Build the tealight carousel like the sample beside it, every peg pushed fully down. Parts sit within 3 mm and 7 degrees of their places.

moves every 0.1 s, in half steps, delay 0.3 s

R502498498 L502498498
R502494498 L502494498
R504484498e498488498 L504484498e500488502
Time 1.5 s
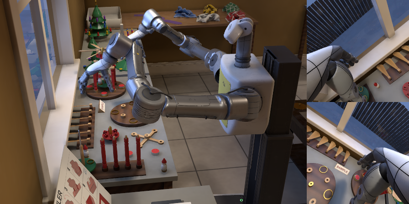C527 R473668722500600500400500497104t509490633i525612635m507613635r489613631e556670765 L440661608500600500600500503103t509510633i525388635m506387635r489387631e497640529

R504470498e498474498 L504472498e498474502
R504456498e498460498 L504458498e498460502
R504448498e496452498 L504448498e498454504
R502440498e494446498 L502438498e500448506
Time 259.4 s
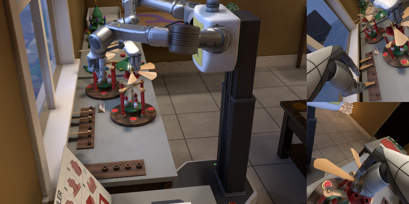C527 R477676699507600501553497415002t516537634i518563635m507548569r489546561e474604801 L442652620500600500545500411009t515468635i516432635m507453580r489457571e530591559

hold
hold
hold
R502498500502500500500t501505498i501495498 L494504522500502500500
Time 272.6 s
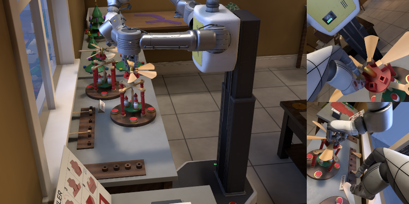C527 R445652750500600500477500403010t516532634i517569636m507547580r489544571e511591835 L470676703500600503400500493001t517461634i517436635m507452568r489453560e477614625

Lt500501500
Lt500501500i500499500
L502492498498500496500t500502500i500498500
L500482498498500494500t500502500
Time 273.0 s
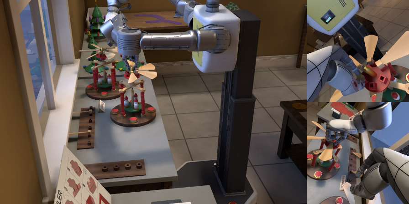C527 R445652750500600500477500403010t516532634i517569636m507547580r489544571e511591835 L471676703497600504400498493003t516463634i517434635m507452568r489453560e477614624

L500466500498500496500t500503500m500500502r500501502
L498456498m500502504r500502505
L478456494498490500500t500502500m500501508r500503507
L455468489500478500500i500499500m500500505r500502507e502482498
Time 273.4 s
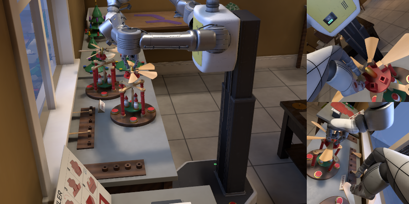C527 R445652750500600500477500403010t516532634i517569636m507547580r489544571e511591835 L470674703500600503400500493006t516465634i517432635m507452568r489453560e477614624

L443494488500470500500m500500503r500501505e502494496
L441520488500464500500m500500502r500500503
L445536490500462500500i499500500m500500502r500500502
L447542490500462502500m500500502
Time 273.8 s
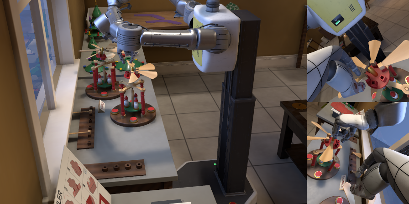C527 R445652750500600500477500403010t516532634i517569636m507547580r489544571e511591835 L464667702500600503401500484008t516467634i517431635m507453575r489456568e477609624

L451544489498462502500m500500502
L451546489498462502500m500500502e498526498
L453548489500462502500m499500502e498528496
L453550491500462502500m499500502e500528498
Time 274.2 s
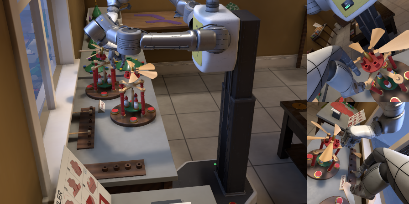C527 R445653750500600500477500403010t516532634i517569636m507547580r489544571e511591835 L452674700500600502409501458009t516467634i516431635m507453577r489456571e477613622

L457554491500460502500e500530494
L457550491500462502500
L457552489500462502500
L457550491500462500500
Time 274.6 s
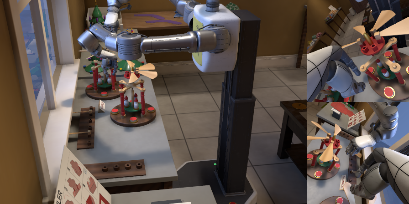C527 R445653750500600500477500403010t516532634i517569636m507547580r489544571e511591835 L442684699500600501424500435008t516467634i516431635m506454580r489456571e477618621

L457552493500462500500
L459554491500462502500
L459554491500462502500e502526506
L459554491500462502500
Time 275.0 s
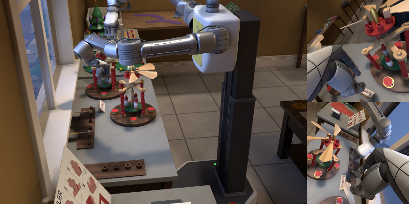C527 R445652750500600500477500403010t516532634i517569636m507547580r489544571e511591835 L432695697500600500444500417008t516467634i516431635m506454580r489456571e478624620

L459552493500462502500
L461556493500462502500
L461556491500460502500
L463556491500460502500i501500500
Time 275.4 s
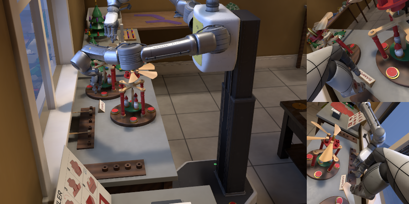C527 R445652750500600500477500403010t516532634i517569636m507547580r489544571e511590835 L423707695500600500468500405008t516467634i516431635m506454580r489456571e478630621

L469558492500462502500e503530516
L474558496500466502500e502530522
L484556497500474502500e504534522
L494548498500484502500i499500500e503534520
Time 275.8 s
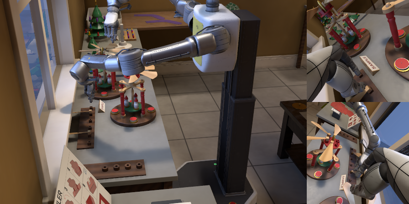C527 R445652750500600500477500403010t516532634i517569636m507547580r489544571e511591835 L415719694501600500496500400008t516467634i517431635m506454580r489456571e478637623

L500528498
hold
hold
hold
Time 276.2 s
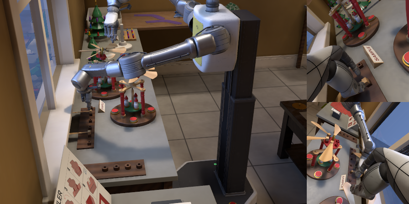C527 R445653750500600500477500403010t516532634i517569636m507547580r489544571e511591835 L411729693501600499512499401009t516467634i517431635m506453580r489456571e479642626

hold
hold
L504496500
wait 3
L504508500502498500500
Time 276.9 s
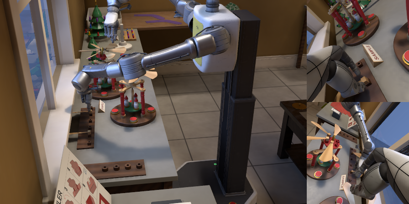C527 R445652750500600500477500403010t516532634i517569636m507547580r489544571e511591835 L411730693500600500512500401009t516467634i517430635m506453580r489456571e479643626

L504520500
L504524500
L504518498
L504508498
hold
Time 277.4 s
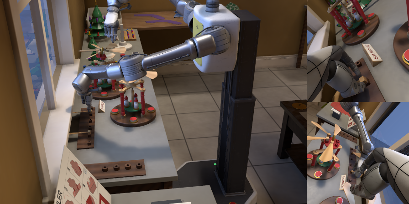C527 R445652750500600500477500403010t516532634i517569636m507547580r489544571e511591835 L412733694501600500512500401009t516467634i517430635m506453580r489456571e479645627

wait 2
Lt500498500i500503500
Lt500497500i500504500
Lt500497500i500505500
Lt500497500i500505500
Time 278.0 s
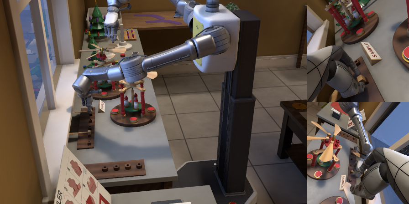C527 R445652750500600500477500403010t516532634i517569636m507547580r489544571e511591835 L411735694500600500512500401009t516467634i517430635m506453580r489456571e480647628

Lt500497500i500505500
Lt500499500
Lt500497499i501504498
Lt500493498i501508497m500500497r500500497
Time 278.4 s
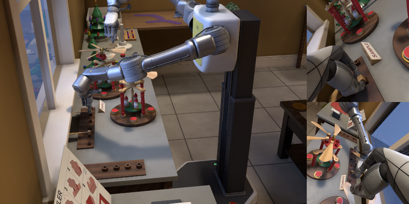C527 R445652750500600500477500403010t516532634i517569636m507547580r489544571e511591835 L411735694500600500512500401003t516464634i517436636m506453580r489456571e480647628

Lt501489496i502510496
Lt501489497m501500496r500500497
L504492498t501489497i502510497m501500497r500500497
L504482498t501490497m500500497r500500497
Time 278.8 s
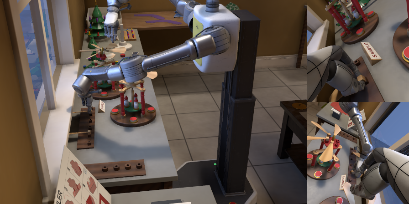C527 R445652750500600500477500403010t516532634i517569636m507547580r489544571e511591835 L411735694500600500512500401002t516464634i517438635m506453579r489456569e480647628

L504476498t501490497m500500497r500500497
L504476498t501490497m500500497r500499497
L504480498
L504486500t501490497m500500497r500499497
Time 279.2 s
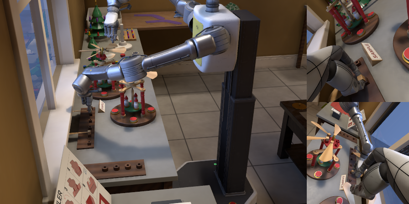C527 R445652750500600500477500403010t516532634i517569636m507547580r489544571e511591835 L411733694500600500512500401001t516463634i518437635m507453575r489456566e480646627

hold
Lt501490497m500500497r500499498
hold
Lt501490497m500499498r500498499
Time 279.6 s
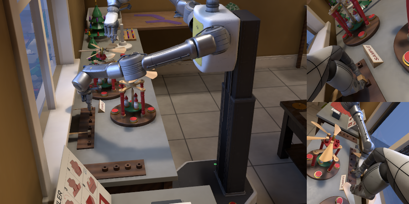C527 R445652750500600500477500403010t516532634i517569636m507547580r489544571e511591835 L412730694500600500512500401001t516463634i518437635m507453571r489455562e479644625

hold
L512494499
L532486502e500478476
L552470502500500502500e499456456
L566452503502502502500e500440448
L569432505502508502500
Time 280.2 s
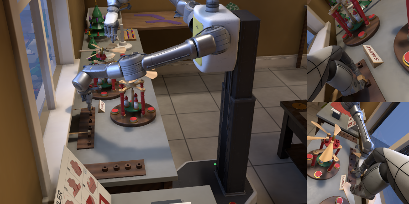C527 R445652750500600500477500403010t516532634i517569636m507547580r489544571e511591835 L412730694500600500512500401002t516463634i518437635m507452568r489453560e479644625

L558416504500514500500
L552406504500520500500
L552404504500524502500e506442472
L558408502500524502500e508444473
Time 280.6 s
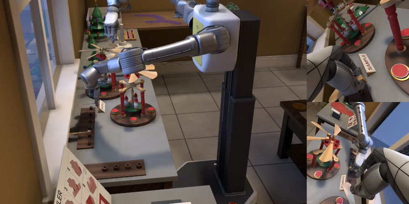C527 R445652750500600500477500403010t516532634i517569636m507547580r489544571e511591835 L423721695499600501510501401002t516463634i518437635m507452568r489453560e480631614

L560408502500524500500e510450475
L562408504500524500500e512452477
L562410504500524502500e513456479
L565412506500524502500e513456483
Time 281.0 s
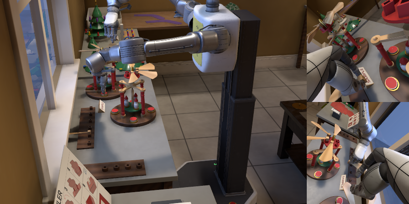C527 R445653750500600500477500403010t516532634i517569636m507547580r489544571e511591835 L434703696497600501496501400002t516463634i518437635m507452568r489453560e481617607

L566414503500526502500e513456485
L569418505500524502500e513458487
L572426503500522500500e513464487
L566448503500518500500e511476489
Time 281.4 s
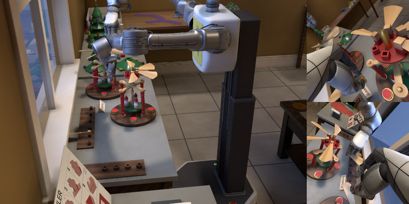C527 R445652750500600500477500403010t516532634i517569636m507547580r489544571e511591835 L447685697495600501479500402002t516463634i518437635m507452568r489453560e485606602

L552476502500512500500e506488496
L534496502500508500500
L516500501
hold
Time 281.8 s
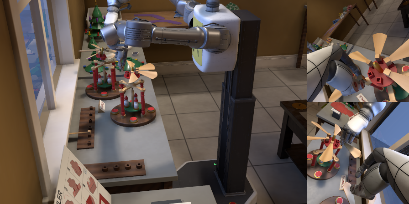C527 R445652750500600500477500403010t516532634i517569636m507547580r489544571e511591835 L460671698493600502465500406002t516463634i518437635m507452568r489453560e488597598

L504498498
L504498498
hold
hold
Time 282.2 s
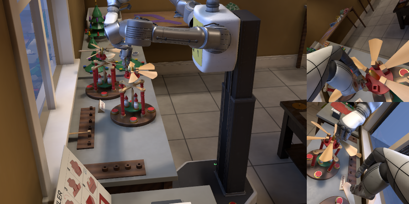C527 R445653750500600500477500403010t516532634i517569636m507547580r489544571e511591835 L464671699494600502462500408002t516463634i518437635m507452568r489453560e488597598

L502500498504498498500
L502504500506498498500
L502508498506500498500
L504510498
hold
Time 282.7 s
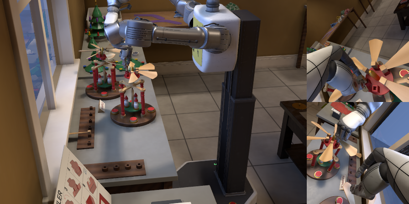C527 R445652750500600500477500403010t516532634i517569636m507547580r489544571e511591835 L464671699495600504463501407002t516463634i518437635m507452568r489453560e489597597

L504502500
hold
hold
hold
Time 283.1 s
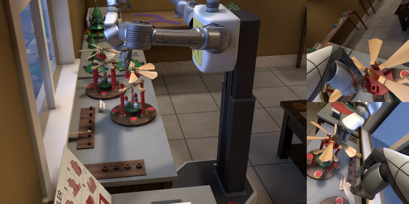C527 R445652750500600500477500403010t516532634i517569636m507547580r489544571e511591835 L465673699495600506462503407002t516463634i518437635m507452568r489453560e488600596

hold
hold
L502500496
Lt503490497m500499499
Lt503490497
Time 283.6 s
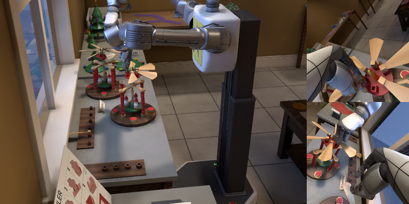C527 R445652750500600500477500403010t516532634i517569636m507547580r489544571e511591835 L465673699495600505462503408002t516463634i518437635m507452568r489453560e488600597

Lt503490497
Lt503490497
Lt504490497
Lt504490497
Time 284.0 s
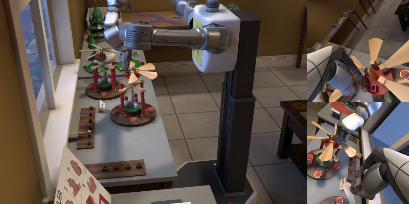C527 R445652750500600500477500403010t516532634i517569636m507547580r489544571e511591835 L464673698495600505462503408002t516463634i518437635m507451567r489453560e488600596

L500504500500502498500t504490497
L498510500500504496500t504490497
L498514500500506496500t504490497
L500512500t504490497
L502506500498502498500t504490497
L502502498498502500500t504490497
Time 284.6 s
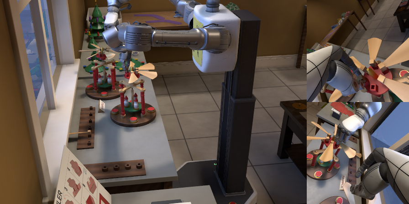C527 R445652750500600500477500403010t516532634i517569636m507547580r489544571e511591835 L464674699497600505461504408002t516463634i518437635m507451567r489453560e488601597

Lt504490497
Lt504490497
Lt504490497
Lt504490497
